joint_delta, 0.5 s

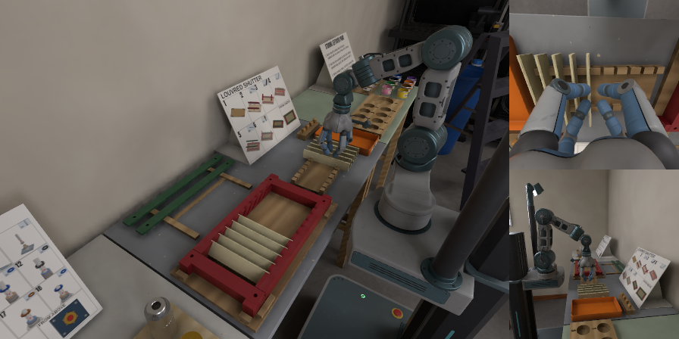R joints 83 -74 -3 131 -3 52 -52, 350 -195 88, 0 3 -100, 70 71 2, 24, tips 0 -21 157, 21 0 158, 0 21 157, -21 0 158. Torso joints 582. Base. Camera 84 774 696, 43 -68 -59, -84 -54 1

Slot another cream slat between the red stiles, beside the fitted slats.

R497502527517526454480501t500500500i500500500m500500500r500500500 B500500500
